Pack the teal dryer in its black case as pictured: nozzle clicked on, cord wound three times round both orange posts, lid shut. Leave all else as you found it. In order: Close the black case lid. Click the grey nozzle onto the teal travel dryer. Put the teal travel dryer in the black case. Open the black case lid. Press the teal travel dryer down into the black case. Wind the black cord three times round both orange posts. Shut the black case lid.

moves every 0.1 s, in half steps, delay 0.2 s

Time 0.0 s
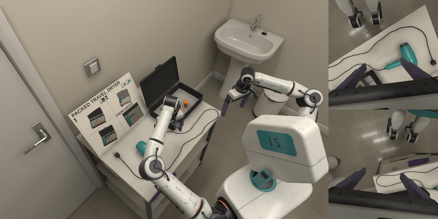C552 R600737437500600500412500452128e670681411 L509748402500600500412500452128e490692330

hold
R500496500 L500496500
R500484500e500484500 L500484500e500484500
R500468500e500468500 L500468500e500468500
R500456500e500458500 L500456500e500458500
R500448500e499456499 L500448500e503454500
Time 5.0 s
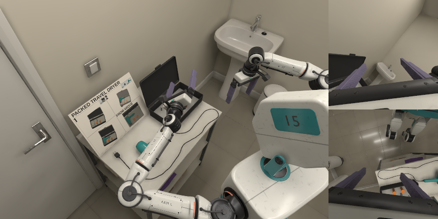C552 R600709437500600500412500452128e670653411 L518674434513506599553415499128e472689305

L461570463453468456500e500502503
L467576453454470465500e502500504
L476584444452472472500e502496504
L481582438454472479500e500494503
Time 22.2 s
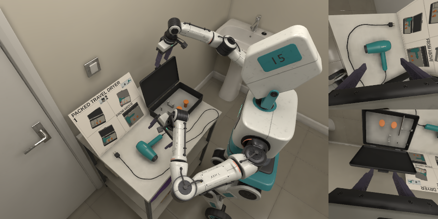C552 R494702499475594521436500423072e581666488 L495747398464592517436463567128e519698313

R497536503
R503526497
R503518497
R503508497
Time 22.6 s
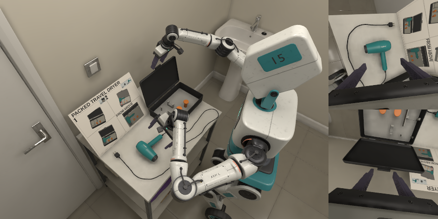C552 R492710502472593524436500423072e583668492 L495747398464592517436463567128e519698313

R501504499
hold
R500500500500500500475
hold
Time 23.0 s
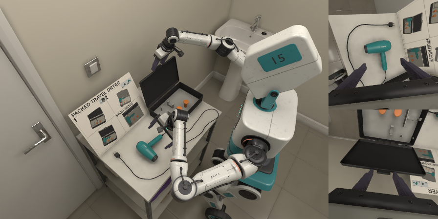C552 R492712501471593524436500423072e583669493 L495747398464592517436463567128e519698313

hold
hold
hold
hold
hold
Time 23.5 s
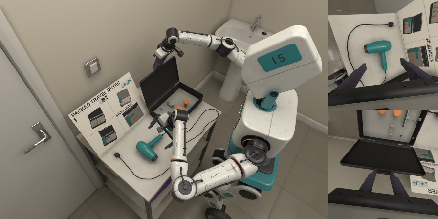C552 R492712501471593524436500423050e583669493 L495747398464592517436463567128e519698313

R500500500500500500496
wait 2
R512496493501500501500
R526494481503500503500
R544492465504500504500
R561492453504500504500e548480539
R570498445504500504500e548482537
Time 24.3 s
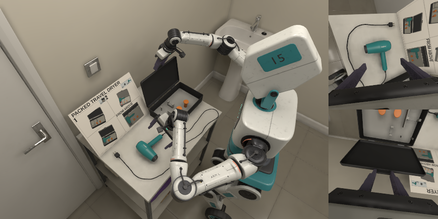C552 R497710497468591526437500423050e589667498 L495747398464592517436463567128e519698313

R574506441504500504500e545484531
R574516441504500504500e538488524
R573524442504500504500e530492520
R570532445503500503500e522496515
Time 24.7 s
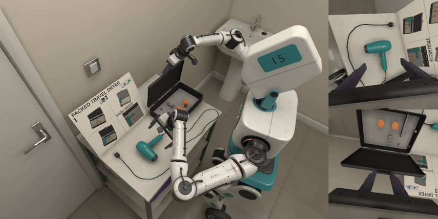C552 R510710486463588530437500423050e599663506 L495747398464592517436463567128e519698313

R568540448504500504500
R563548450504500504500
R561556453504500504507
R557564457504500504506
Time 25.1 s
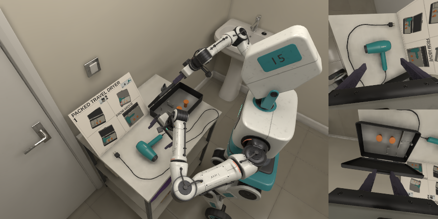C552 R527719472458584534437500423050e602663508 L495747398464592517436463567128e519698313

R553570462506500505500e481508491
R547576465506500505500e471510484
R541582470506500505500e461518480
R535588475504500504500e455530477
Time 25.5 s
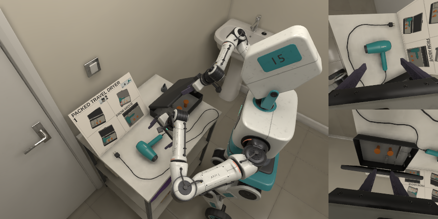C552 R537731464454581537437500422050e598664506 L495747398464592517436463567128e519698313

R526588481504500504500e451538473
R518582487501500501500e457540476
R511568491501500501500
R507556496500500500500
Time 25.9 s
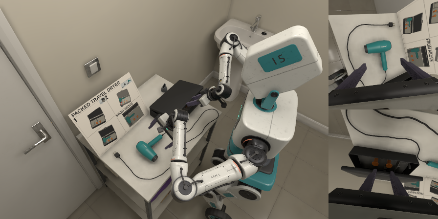C552 R544748459449576541437500422050e588671499 L495747398464592517436463567128e519698313

R503544497500500500500
R500530500
R500518500500502500500
R500518500
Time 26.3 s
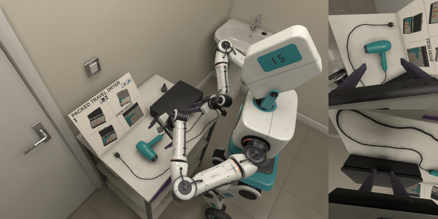C552 R545759458447574543437500422050e583677497 L495747398464592517436463567128e519698313

hold
hold
R499516501496500496518
hold
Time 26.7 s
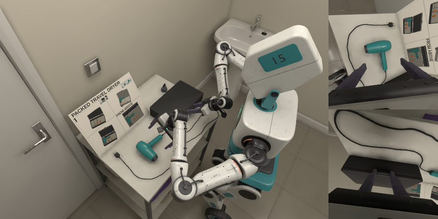C552 R546759457446572543437500422050e582677496 L495747398464592517436463567128e519698313

hold
hold
hold
hold
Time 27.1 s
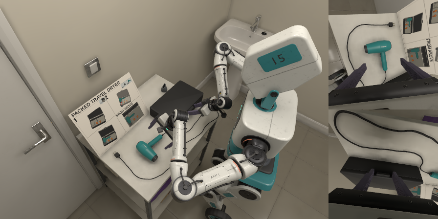C552 R546761457448574542437500422068e582678497 L495747398464592517436463567128e519698313

R494498500
hold
R499494499500500497500
R501484496496498493500 L499504501
R501476496491496489500 L496508502500502500460
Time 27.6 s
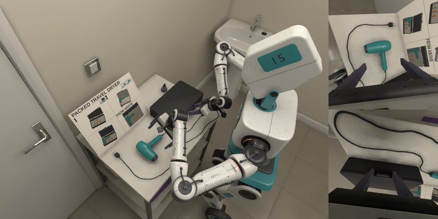C552 R546761457449575542437500422068e583678497 L495747398464592517436463567128e519698313

R492466509490496488500 L494518503500502500460
R475456526491496489504e555470543 L490526505500500500460
R460452542493496490500e559472542 L489532506
R448452553494498492500 L486534506500500500460
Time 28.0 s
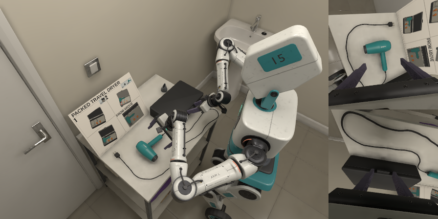C552 R544753459454582535439500421068e591673505 L493751399464592517436463568120e519700313

R441458560496498496500 L486536506501500499468
R440466564497498497500 L486536506
R440474570500498500500 L488534507
R440480573501498501500e523502516 L486530506
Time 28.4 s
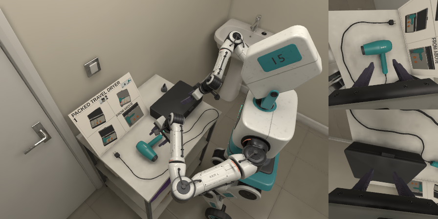C552 R532744472457585531441500419072e602671512 L490759400465592517436463567067e519703314

R439484574503496503500 L490524505
R437484573 L494514503
R440486570502498504500 L499508501
R444486565
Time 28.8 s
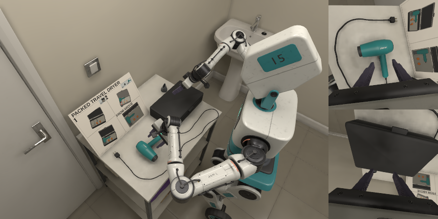C552 R518740488456584531443500418072e605673515 L488764401465592517436463567067e518705315

R458488548
R473492529501498501500e497498497
R486496515
hold
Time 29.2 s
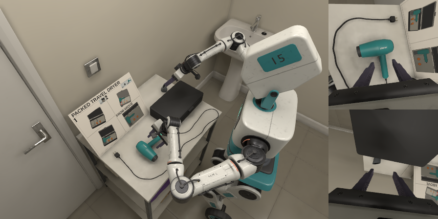C552 R510738498455584531443500418072e604674515 L488764401465592517436463567067e518705315

hold
hold
hold
R500510506
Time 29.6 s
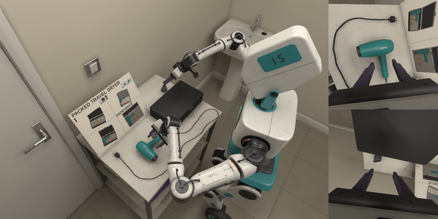C552 R508738500455584531444500417072e605674515 L488764401465592517436463567067e519705315

R499522513499498499500
R495540523497496497500
R495552531498494496500
R495560534497494494500
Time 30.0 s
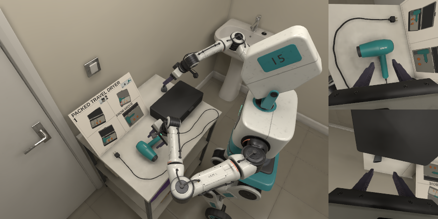C552 R508741502455584530444500417072e605677516 L488764401465592517436463567067e519705315

R494562536497494494500
R494560536497494494500e502526507
R495556531496494496500e499522504
R497542524497496497500 L500500500
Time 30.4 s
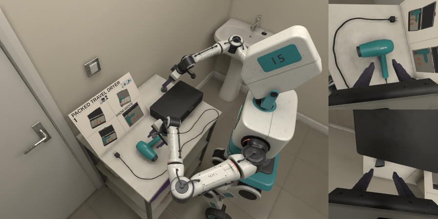C552 R507756510458587526449500414072e605684518 L488764401465592517436463567067e518705315

R498528517499498499500
R499512507
hold
hold
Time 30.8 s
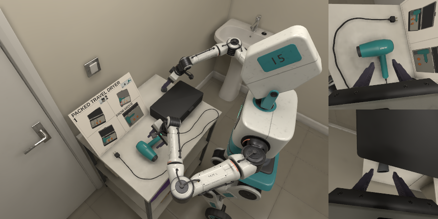C552 R506762514459588523451500413072e605687519 L488764401465592517436463567067e518705315

hold
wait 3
R496508502 L496508502499500499496
R492520503501498499500 L492518503
R487536505500498497500 L489532506499500501500
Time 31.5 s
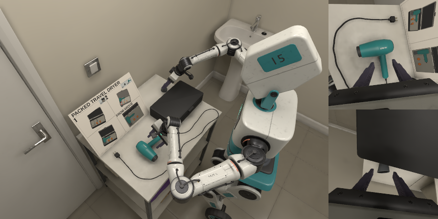C552 R506763514458588523450500413072e605687519 L488765401465592517436463568067e518706315

R485544508 L485538505
R485544510 L486538506
R485538508 L487532505
R489526506 L493522504
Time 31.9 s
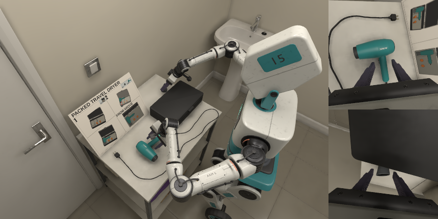C552 R503770515459589523451500413072e601692517 L485771402465592516436463568063e518709317

R493514504 L493518502
R494508503 L492520503
hold
hold
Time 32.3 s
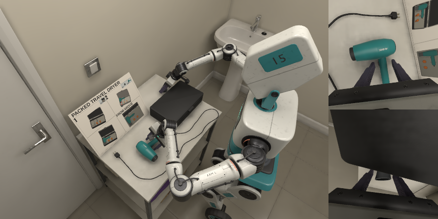C552 R502775516459588523451500413072e599694516 L484773403465592516436464568063e518709318

R497502500500500500460 L493518502503500503460
R497502500500500500460 L493518502502500504460
R499502501500500500460 L493518502503500506460
R499502501501500499460
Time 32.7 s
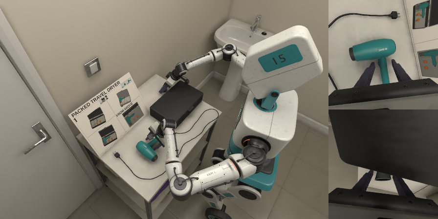C552 R501775516459588523451500413072e599694516 L484773403466593515436465568063e518709318

R497502500500500497460 L490516505504500504460
R497502500499500499490 L493510504503500503465
R500502500500500500490
R500502500500500500490
